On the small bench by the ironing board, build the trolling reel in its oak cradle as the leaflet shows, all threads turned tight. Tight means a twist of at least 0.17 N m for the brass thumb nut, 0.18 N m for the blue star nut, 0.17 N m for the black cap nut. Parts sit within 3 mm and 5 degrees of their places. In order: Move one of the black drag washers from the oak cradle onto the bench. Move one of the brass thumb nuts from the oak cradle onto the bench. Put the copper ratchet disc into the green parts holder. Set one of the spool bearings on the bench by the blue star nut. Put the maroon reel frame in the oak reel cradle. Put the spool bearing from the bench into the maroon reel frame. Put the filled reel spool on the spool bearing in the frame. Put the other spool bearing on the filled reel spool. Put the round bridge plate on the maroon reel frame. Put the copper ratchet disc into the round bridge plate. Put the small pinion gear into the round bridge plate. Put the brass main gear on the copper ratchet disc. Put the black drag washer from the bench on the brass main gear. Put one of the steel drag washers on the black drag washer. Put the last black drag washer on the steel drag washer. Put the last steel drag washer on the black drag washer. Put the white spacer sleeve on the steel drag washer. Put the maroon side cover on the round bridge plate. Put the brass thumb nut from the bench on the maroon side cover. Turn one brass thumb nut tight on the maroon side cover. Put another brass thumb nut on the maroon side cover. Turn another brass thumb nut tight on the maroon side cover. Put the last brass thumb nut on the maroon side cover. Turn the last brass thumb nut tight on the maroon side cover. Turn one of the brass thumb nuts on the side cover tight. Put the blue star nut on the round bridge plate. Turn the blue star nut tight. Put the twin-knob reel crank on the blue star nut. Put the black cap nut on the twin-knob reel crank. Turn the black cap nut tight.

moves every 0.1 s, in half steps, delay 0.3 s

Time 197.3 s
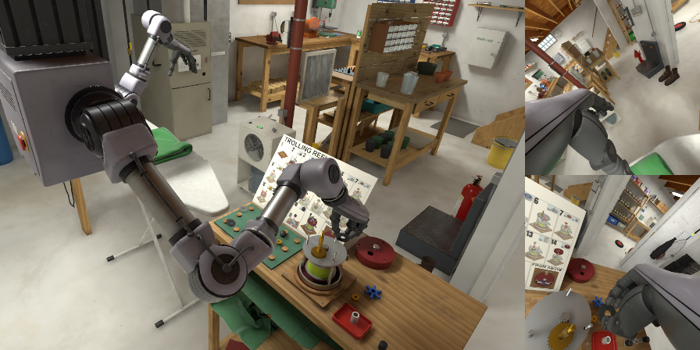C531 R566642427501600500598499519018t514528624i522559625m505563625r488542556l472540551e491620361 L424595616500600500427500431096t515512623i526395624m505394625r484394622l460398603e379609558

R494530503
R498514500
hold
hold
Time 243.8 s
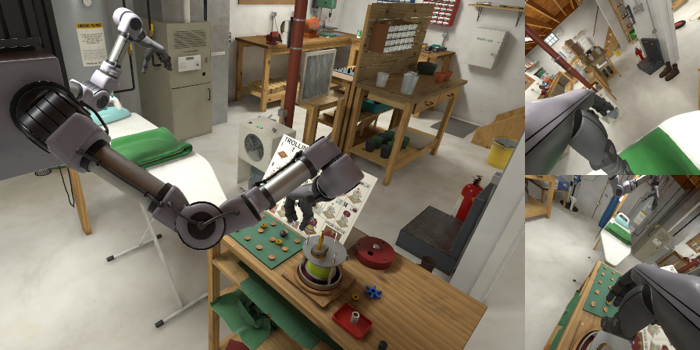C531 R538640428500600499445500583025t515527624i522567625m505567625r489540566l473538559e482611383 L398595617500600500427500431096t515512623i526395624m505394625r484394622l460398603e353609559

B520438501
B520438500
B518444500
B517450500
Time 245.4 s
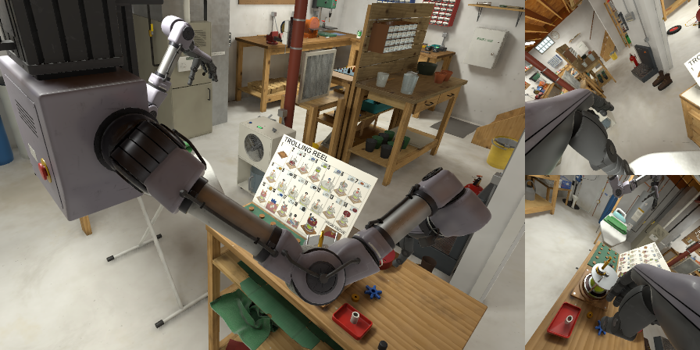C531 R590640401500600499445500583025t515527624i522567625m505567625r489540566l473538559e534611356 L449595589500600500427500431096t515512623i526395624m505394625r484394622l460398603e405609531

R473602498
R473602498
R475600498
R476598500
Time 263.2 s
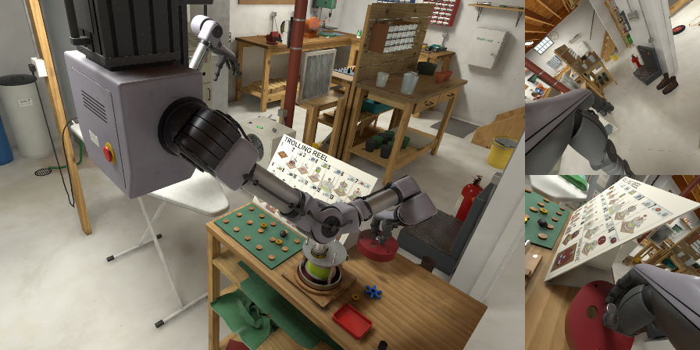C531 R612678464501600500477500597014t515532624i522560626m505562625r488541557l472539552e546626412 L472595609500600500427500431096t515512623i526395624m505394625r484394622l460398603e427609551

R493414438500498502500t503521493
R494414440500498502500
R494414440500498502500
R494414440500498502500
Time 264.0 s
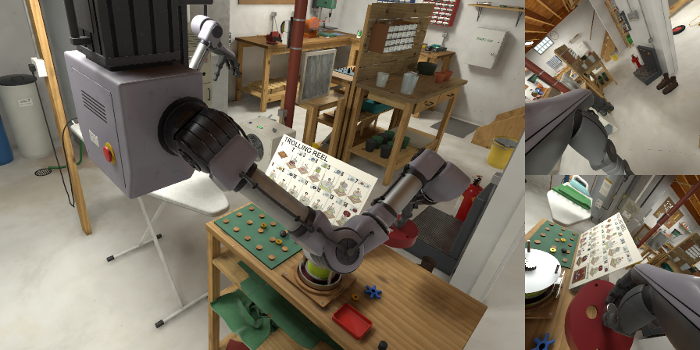C531 R609642441501600500474500597013t515532624i522560625m505561625r488543556l472540551e551619382 L472595609500600500427500431096t515512623i526395624m505394625r484394622l460398603e427609551

R497476482
R499492494500498500500
hold
hold
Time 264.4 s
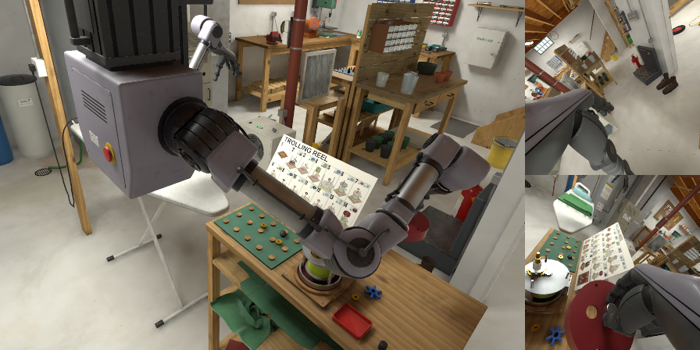C531 R608629432500600500473500596013t515532624i522560625m505561625r488543556l472540551e554610370 L472595609500600500427500431096t515512623i526395624m505394625r484394622l460398603e427609551

B499501500
B495506500
B487516500
R498500500 B478528499
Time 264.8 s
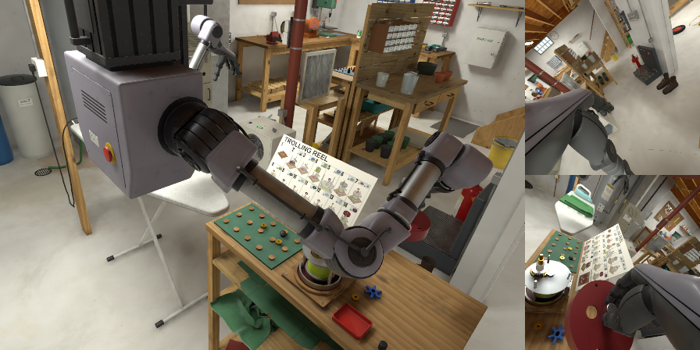C531 R608628431500600500472500596013t515533624i522560625m505561625r488543556l472540551e554609369 L472595609500600500427500431096t515512623i526395624m505394625r484394622l460398603e427609551

B469538499
B464545499
B462548500
B462548499
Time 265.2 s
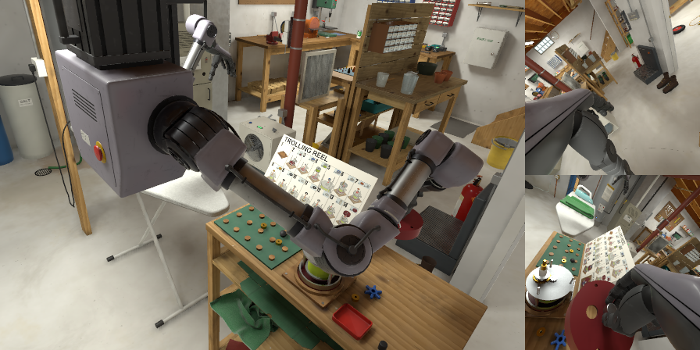C531 R600628432500600500472500596013t515532624i522560625m505561625r488543556l472540551e546609370 L464595610500600500427500431096t515512623i526395624m505394625r484394622l460398603e419609552

B465543499
B471536499
B479527500
B487516500
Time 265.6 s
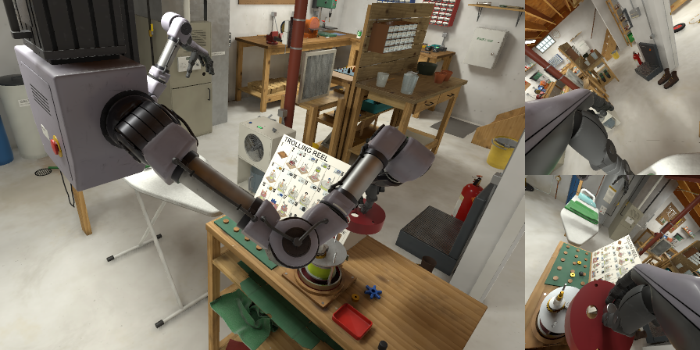C531 R575628435500600500473500596013t515533624i522560625m505561625r488543556l472540551e522609374 L440595614500600500427500431096t515512623i526395624m505394625r484394622l460398603e395609556

hold
hold
hold
hold
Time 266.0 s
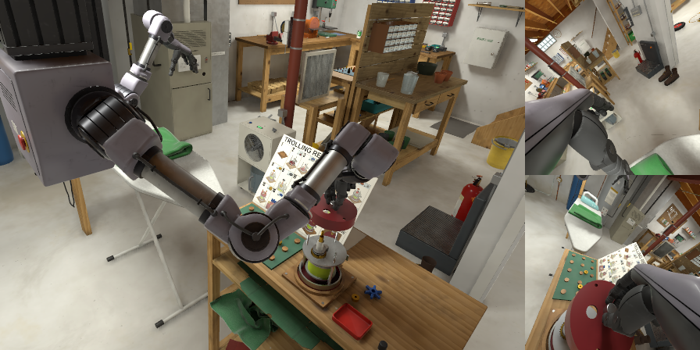C531 R560628437500600500473500596013t515533624i522560625m505561625r488543556l472540551e506609376 L424595616500600500427500432096t515512623i526395624m505394625r484394622l460398603e379609558

hold
hold
R500514500
R500530502502500498500
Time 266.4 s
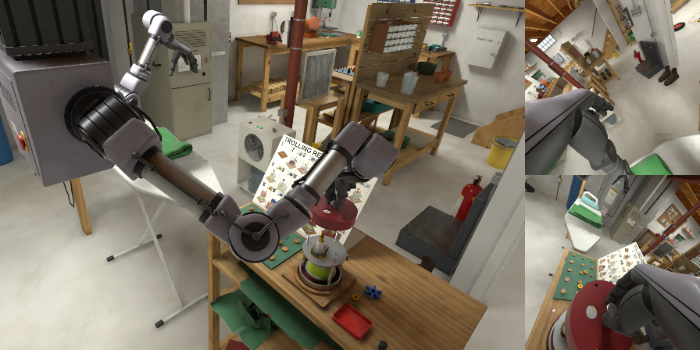C531 R560628437500600500473500596013t515533624i522560625m505561625r488543556l472540551e506609375 L425595616500600500427500432096t515512623i526395624m505394625r484394622l460398603e380609558

R498542502501500496500
R498542502
R500550500
R500560500
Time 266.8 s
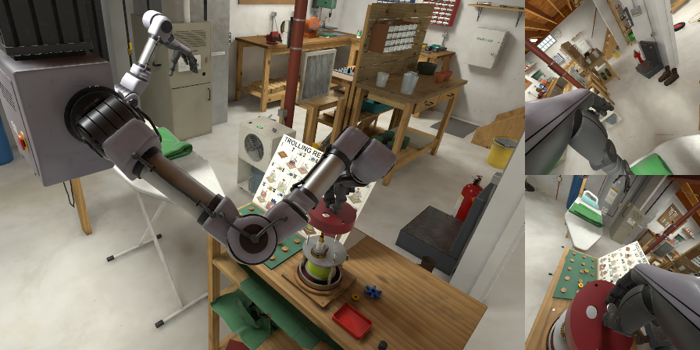C531 R560632437501600500473500596013t515533624i522560625m505561625r488543556l472540551e505611375 L425595616500600500427500432096t515512623i526395624m505394625r484394622l460398603e380609558

R500564502
R500560500
R500546500
R500530500
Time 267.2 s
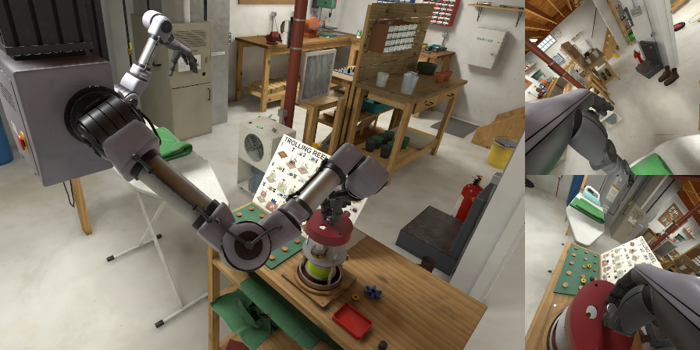C531 R560643437502600500473500596013t515532624i522560625m505561625r488543556l472540551e502615374 L425595616500600500427500432096t515512623i526395624m505394625r484394622l460398603e380609558

R500514500t501520493m500489495
hold
hold
hold
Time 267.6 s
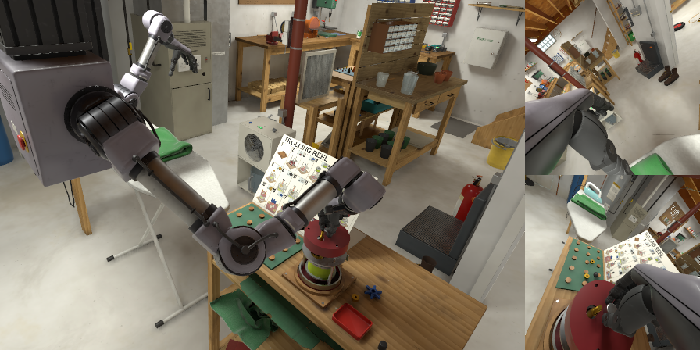C531 R560652437502600500473500596013t515532624i522560625m505561625r488543556l472540551e500619376 L425595616500600500427500432096t515512623i526395624m505394625r484394622l460398603e380609558

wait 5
R502498500
R504498499
hold
hold
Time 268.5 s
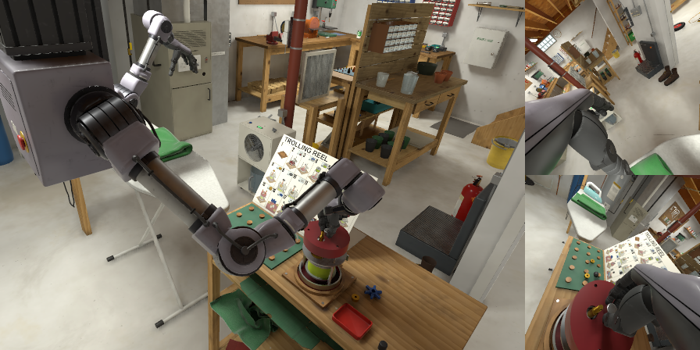C531 R560652437502600500473500596013t514532624i522560625m505561625r488543556l472540551e500619376 L425595616500600500427500432096t515512623i526395624m505394625r484394622l460398603e380609558

hold
R498504500500502498500t503520493
R498510500500504498500
R498516500
R498518502
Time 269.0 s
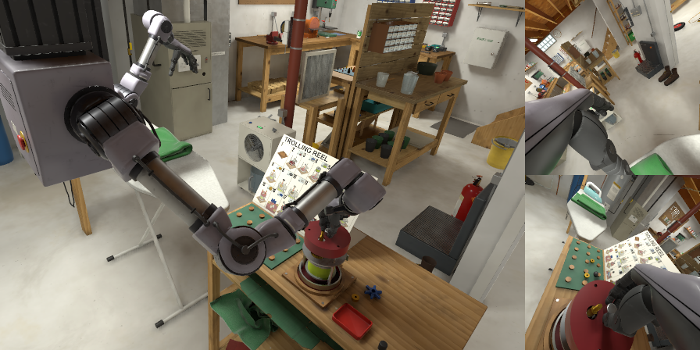C531 R560652437502600500473500596013t514532624i522560625m505561625r488543556l472540551e500619376 L425595616500600500427500432096t515512623i526395624m505394625r484394622l460398603e380609558

R498518502
R500516500
R502516500
R500520498
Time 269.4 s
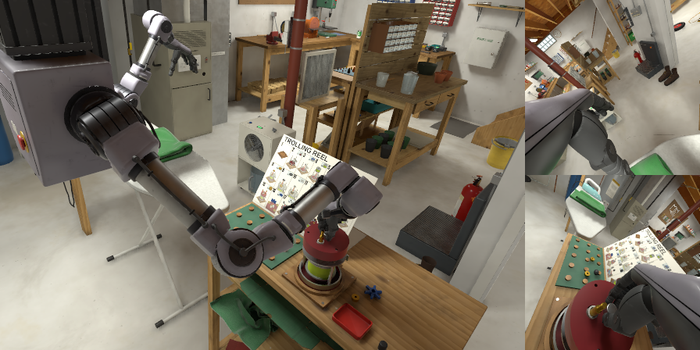C531 R560656437503600500474501597013t515532624i522560625m505561625r488543556l472540551e499620376 L425595616500600500427500432096t515512623i526395624m505394625r484394622l460398603e380609558

R500522498t502521493m500490496
R498522498
hold
hold
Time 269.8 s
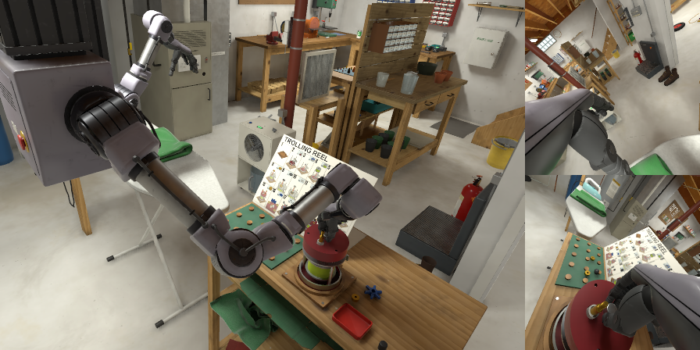C531 R560656437503600500474501597013t515533624i522560625m505561625r488543556l472540551e499621376 L425595616500600500427500432096t515512623i526395624m505394625r484394622l460398603e379609558

R498508498
R500494500
R500480500
R502470502
R502478500
hold
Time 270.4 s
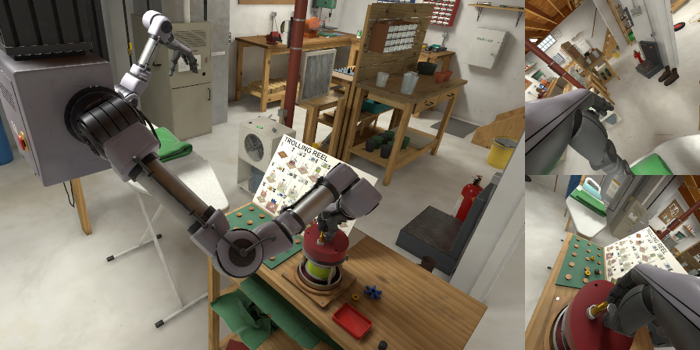C531 R560656437503600500474501597013t515533624i522560625m505561625r488543556l472540551e499621376 L425595616500600500427500432096t515512623i526395624m505394625r484394622l460398603e380610558

R498498500
hold
hold
hold
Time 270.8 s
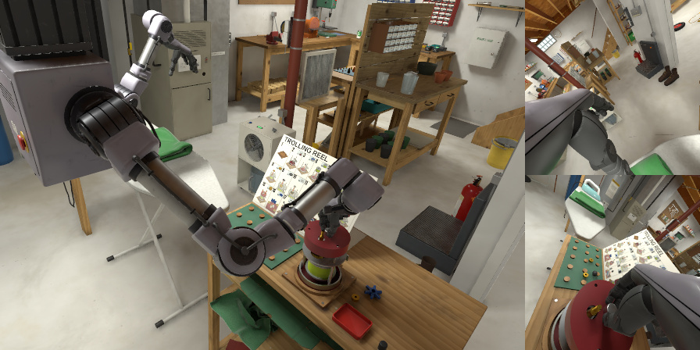C531 R560652437503600500474501597013t514533624i522560625m505562625r488543556l472540551e500619376 L425595616500600500427500432096t515512623i526395624m505394625r484394622l460398603e380609558

hold
R500506498
R499514494502498498500
R499518496
R500516498t504521492m500489495
R500516500
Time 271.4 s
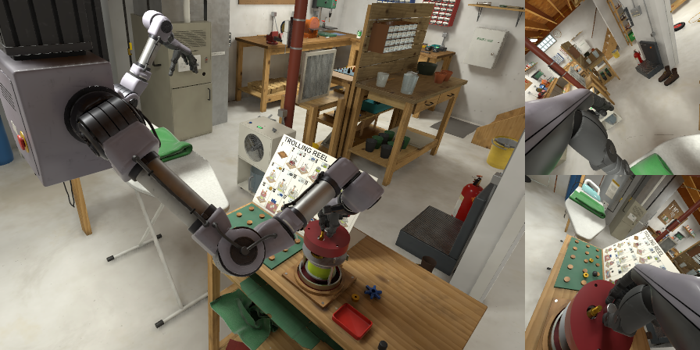C531 R560652437503600500474501597013t514533624i522560625m505562625r488543556l472540551e500619375 L425595616500600500427500432096t515512623i526395624m505394625r484394622l460398603e380609558

R500516500
R500516502
R498516502
R500510500
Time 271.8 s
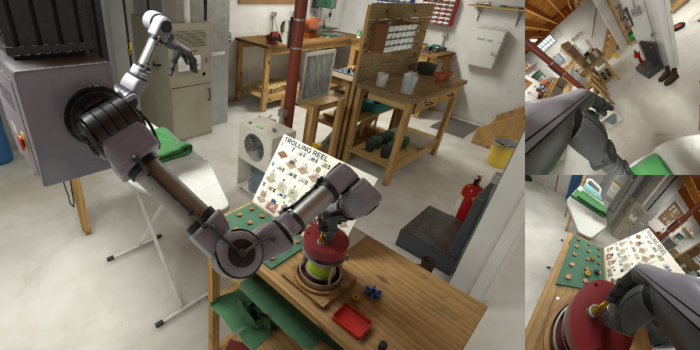C531 R560656437504600501474500596013t515533624i522560625m505561625r488543556l472540551e499620375 L425595616500600500427500432096t515512623i526395624m505394625r484394622l460398603e380609558

hold
hold
hold
Rt501511497i500495499m500495498
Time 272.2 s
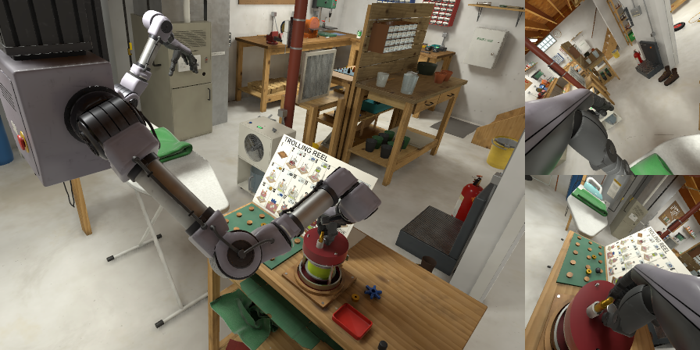C531 R560659437504600501473500596013t516533624i522560625m505561625r488543556l472540551e498621376 L425595616500600500427500432096t515512623i526395624m505394625r484394622l460398603e380609558

Rt500501500i500499500m500499500
Rt500499500i500501500m500501500
hold
Rt500500499i500501500m500501500
Ri500501500m500501500
Rt500496500i501505500m500505500
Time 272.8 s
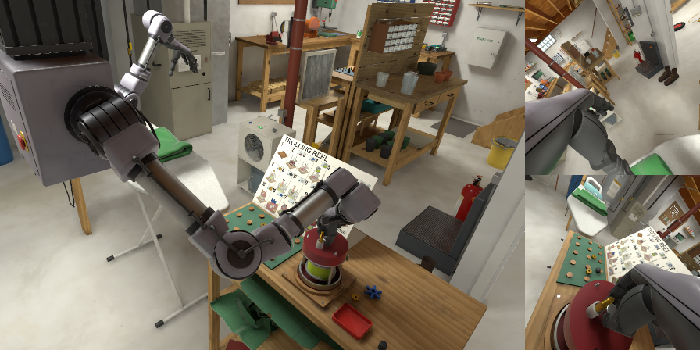C531 R560659437504600501473500596017t515530625i522561625m505563626r488543556l472540551e498621376 L425595616500600500427500432096t515512623i526395624m505394625r484394622l460398603e380609558

Rt500494500i501506500m500507500r500498505l500499504
Ri501506500m500505500r500499505l501498505
Rt500497500r500499505l501498506
Rr500499506l500499504
Rl500500503
Rt500501500r500499504
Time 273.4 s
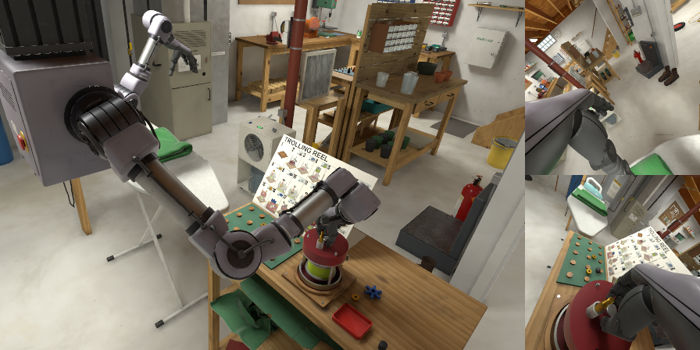C531 R560659437504600501473500596028t515525624i522567625m505569626r488541559l473539554e498621376 L425595616500600500427500432096t515512623i526395624m505394625r484394622l460398603e380609558

hold
Rl500500501
hold
hold
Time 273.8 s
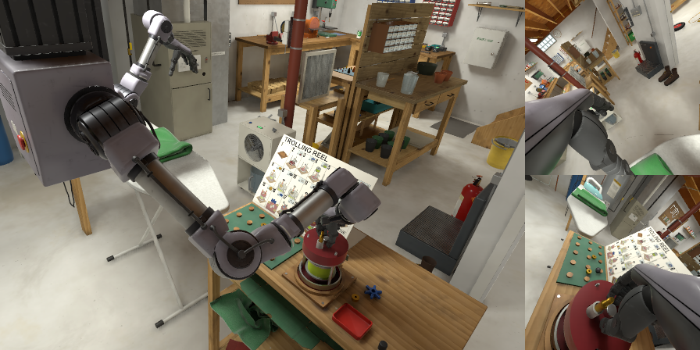C531 R560659437504600501473500596029t515525624i522569625m505569626r489540566l473538559e498621376 L425595616500600500427500432096t515512623i526395624m505394625r484394622l460398603e380609558

R500480500
R500456500
R500428500
R498414500
R500404500
R504410497500502502500t500499500
